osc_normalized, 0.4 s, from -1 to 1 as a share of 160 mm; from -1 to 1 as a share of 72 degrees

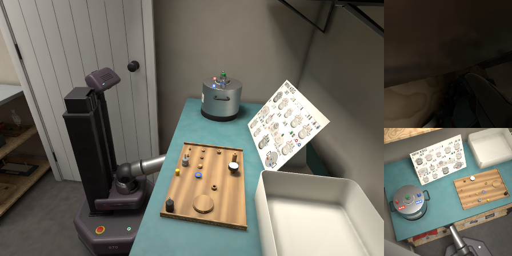R 696 293 430, -8 -20 -98, 89 43 -16, 14, tips 17 26 106, 17 67 108, 6 43 74, -10 40 66, -21 39 60. Base. Camera 323 -998 1394, 9 85 -51, 100 -8 4

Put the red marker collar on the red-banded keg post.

[0.000, 0.000, 0.000, 0.000, 0.000, 0.000, 0.82, 0.003, 0.007, 0.001, 0.002, -0.024, 0.000, 0.000, 0.000, 0.000, 0.000, 0.000, 0.000, 0.000, 0.000, 0.000, 0.000, 0.000, 0.000]
